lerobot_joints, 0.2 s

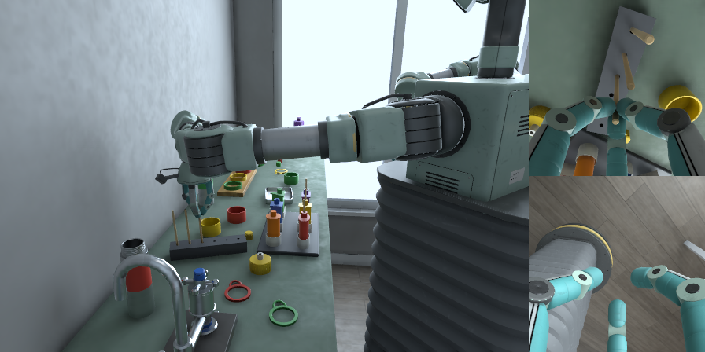R joints 114 52 -116 121 -108 92 -30, 415 -254 210, -1 0 -100, -38 -93 0, 31, tips 0 -24 147, 20 12 146, -20 12 146. L joints 78 57 -78 76 -129 108 9, 537 443 137, 0 -4 -100, 90 44 -1, 3, tips 0 9 147, 9 -5 148, -9 -5 148. Torso joints 414. Base. Camera -372 778 546, 81 -50 -31, -53 -85 -2
{"right_j1.pos": 113.9, "right_j2.pos": 52.1, "right_j3.pos": -116.0, "right_j4.pos": 121.3, "right_j5.pos": -108.0, "right_j6.pos": 91.9, "right_j7.pos": -30.4, "right_grip.pos": 22, "right_thumb_x.pos": 0.0, "right_thumb_y.pos": -23.8, "right_thumb_z.pos": 146.8, "right_index_x.pos": 20.1, "right_index_y.pos": 11.8, "right_index_z.pos": 146.4, "right_middle_x.pos": -19.7, "right_middle_y.pos": 11.8, "right_middle_z.pos": 146.2, "left_j1.pos": 78.1, "left_j2.pos": 57.3, "left_j3.pos": -78.4, "left_j4.pos": 75.8, "left_j5.pos": -129.1, "left_j6.pos": 108.0, "left_j7.pos": 9.4, "left_grip.pos": 2, "left_thumb_x.pos": 0.0, "left_thumb_y.pos": 8.6, "left_thumb_z.pos": 147.5, "left_index_x.pos": 8.8, "left_index_y.pos": -5.2, "left_index_z.pos": 147.6, "left_middle_x.pos": -8.6, "left_middle_y.pos": -4.9, "left_middle_z.pos": 147.6, "t1.pos": 414.4, "forward.pos": 0.0, "left.pos": 0.0, "turn_left.pos": 0.0}

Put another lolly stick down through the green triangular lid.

{"right_j1.pos": 113.9, "right_j2.pos": 52.1, "right_j3.pos": -116.0, "right_j4.pos": 121.3, "right_j5.pos": -108.0, "right_j6.pos": 91.9, "right_j7.pos": -30.4, "right_grip.pos": 21, "right_thumb_x.pos": 0.0, "right_thumb_y.pos": -23.7, "right_thumb_z.pos": 146.9, "right_index_x.pos": 20.1, "right_index_y.pos": 11.6, "right_index_z.pos": 145.6, "right_middle_x.pos": -19.9, "right_middle_y.pos": 11.6, "right_middle_z.pos": 146.3, "left_j1.pos": 78.5, "left_j2.pos": 57.3, "left_j3.pos": -78.5, "left_j4.pos": 75.8, "left_j5.pos": -129.2, "left_j6.pos": 108.4, "left_j7.pos": 9.2, "left_grip.pos": 0, "left_thumb_x.pos": 0.0, "left_thumb_y.pos": 2.4, "left_thumb_z.pos": 143.7, "left_index_x.pos": 0.8, "left_index_y.pos": -0.1, "left_index_z.pos": 141.8, "left_middle_x.pos": -0.5, "left_middle_y.pos": 0.1, "left_middle_z.pos": 141.9, "t1.pos": 414.3, "forward.pos": 0.0, "left.pos": -0.1, "turn_left.pos": 0.0}
